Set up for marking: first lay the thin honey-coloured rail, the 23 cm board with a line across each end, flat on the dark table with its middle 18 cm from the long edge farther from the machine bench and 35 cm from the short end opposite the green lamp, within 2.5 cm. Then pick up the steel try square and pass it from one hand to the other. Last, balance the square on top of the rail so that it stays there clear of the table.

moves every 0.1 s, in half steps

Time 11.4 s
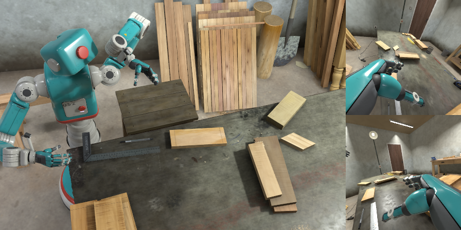C552 R420753410575532558566468432064t510492581i514569582m503570583r492570580l481569568e353777436 L488714455521546414407482467064t510508581i514431582m503430583r492430580l481431568e476709528

R500498502 L500500502
R500494502 L500494504
R498484502e504488500 L498484504e498482500
R498472504e506474502 L498472504e496466502
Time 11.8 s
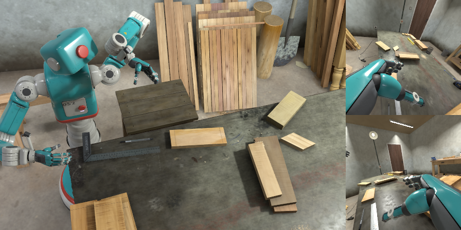C552 R420751410575532558566468432064t510492581i514569582m503570583r492570580l481569568e353776436 L488712455521546414407482467064t510508581i514431582m503430583r492430580l481431568e476708528

R498460504e508464503 L498460504e496454502
R500450504e508458499 L500450504e496450500
R500446502e508454497 L500446502e496448498
R500452502498500500500e506456498 L500452502498500500500e496450498
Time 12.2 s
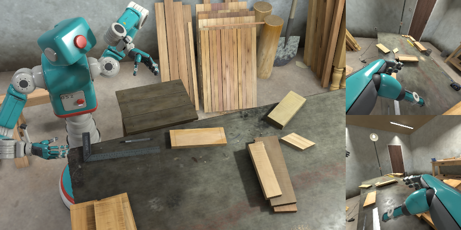C552 R420741410575532558566468432064t510492581i514569582m503570583r492570580l481569568e354767436 L488701455521546414407482467064t510508581i514431582m503430583r492430580l481431568e475698528

R500458502e506458500 L498458502e498452500
R500460502e506460502 L498460502e498452500
R498458502e506458502 L500458502e498452498
R498458502e506458502 L500458502e500452498
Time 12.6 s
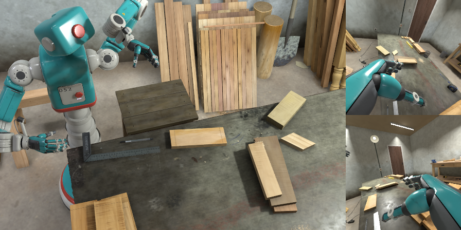C552 R420732410575532558566468432064t510492581i514569582m503570583r492570580l481569568e355759436 L488692455521546414407482467064t510508581i514431582m503430583r492430580l481431568e474688529

R500456502e506456500 L500456502e500452498
R500456502e506456500 L500456502e498452498
R500458502e506458500 L500458502e498452498
R498460502e506460502 L498460502e500452498
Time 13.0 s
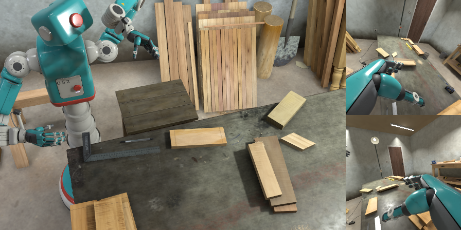C552 R420723410575532558566468432064t510492581i514569582m503570583r492570580l481569568e356749437 L488683455521546414407482467064t510508581i514431582m503430583r492430580l481431568e474679529

R498460502e506460502 L498460502e500452498
R500466502e506462504 L500466502502500500500e502454498
R500478502502500500500e506472504 L500478502e502464498
hold
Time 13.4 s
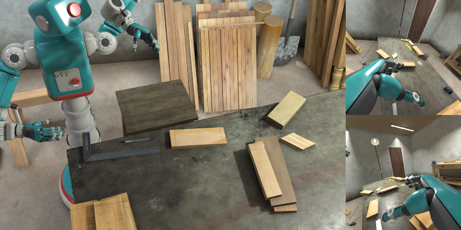C552 R420717410575531558566468432064t510492581i514569582m503570583r492570580l481569568e357742438 L488677455521546414407482467064t510508581i514431582m503430583r492430580l481431568e474670529

hold
hold
hold
R498500502t500501500i500499500m500499500r500499500l500499500 L500498502
R494512506508502505500t500512501i500488501m500488500r500488500l500491504 L506506494506508496500e523504488
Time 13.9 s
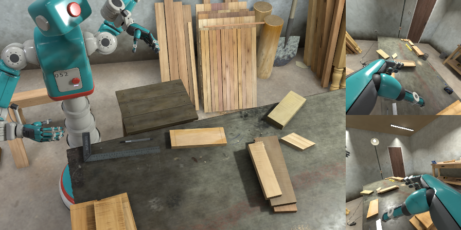C552 R420717410575531558566468432064t510493581i514569582m503570583r492570580l482568568e357742438 L488678455521546414407482467064t510508581i514431582m503430583r492430580l481431568e474669529

R487528509517502507500t500512501 L517516483513516493500e542514479
R483544513527504512500t500506500i500495500m500490500r500490500l500492503 L528528472521524490500e546520474
R479558516535506515500t500503500i500497500 L535538465525530488500e542520473
R474566520541508517500t500505500i500498500 L537546461529534484500e542520471
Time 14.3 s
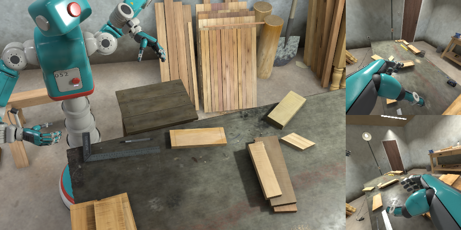C552 R417726412575526561566487426046t510503582i514559583m503558583r492558580l482559572e352744443 L493684449511557419402492481064t510508581i514431582m503430583r492430580l481431568e483673525

R472570524545508520500t501523497i500488499m500494499 L537552461532538480500
R472570524547510520500t500509500i500497500m500497500 L533558462534540481500
R474568526547514520500t500495500i500502500m500501500 L531562464534540481500
R476564526547516520500 L529566468532540478500
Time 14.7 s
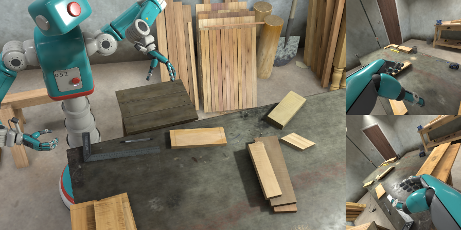C552 R411741417577515562559523422031t510514582i514554583m503554583r492557581l482558572e344745453 L501697441498575434401507510064t510508581i514431582m503430583r492430580l481431568e491678519

R478560526545518520500t500491500 L524570470532540476500
R478556528545520518500 L520574474532540476500
R480552530543520517500 L518578477530540474500
R481548533543522517500 L514584481528540474500e517514467
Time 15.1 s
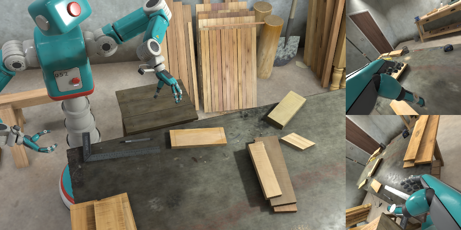C552 R407753423584506554543555428042t510505582i514557583m503557583r492557581l482558572e338743460 L506713435496589454411517542064t510508581i514431582m503430583r492430580l481431568e496683512

R483546533543524517500 L511588483528538474500
R483542533541526517500 L513588491530538472500
R485538533541528517500 L512590499530538472500
R487536535541530517500 L515588509528536470500
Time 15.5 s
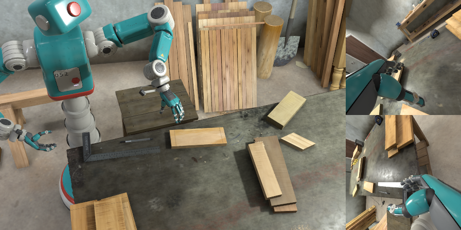C552 R404762429592503538521579443042t510505582i514557583m503557583r492557581l482558572e333739466 L509733433504597475431521569064t510508581i514431582m503430583r492430580l481431568e499687506

R489536537539530517500 L519588520529534468500
R491538541539528517500 L522588528529534466500
R494542546539528519500 L523588536529532466500e509532489
R498548550539530519500 L526586546529530464500
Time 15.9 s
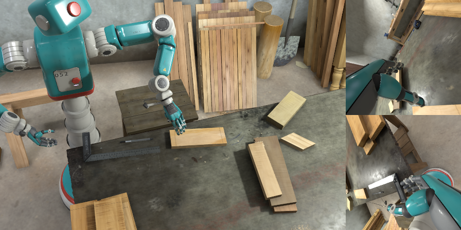C552 R403771437598507519500594466042t510505582i514557583m503557583r492557581l482558572e330736470 L514752438524597493456518588064t510508581i514431582m503430583r492430580l481431568e502694503

R502556556539528519500 L530584553527530464500
R505562561535524517500 L530580557525528464500
R511566563529520516500 L529574561523524466500
R516560557519512512500 L527562558520520470500
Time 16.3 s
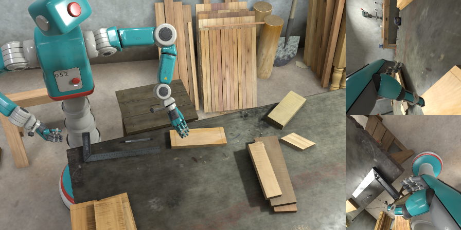C552 R404784449599517504484598493042t510505582i514557583m503557583r492557581l482558572e334741480 L521770450548588503478509597064t510508581i514431582m503430583r492430580l481431568e503705506

R516552549511506507500 L524552550518518473500
R513542541506502506500 L519542542514514477500
R510532531504500504500 L513532533509510483500
R505518516 L506518521505506490500
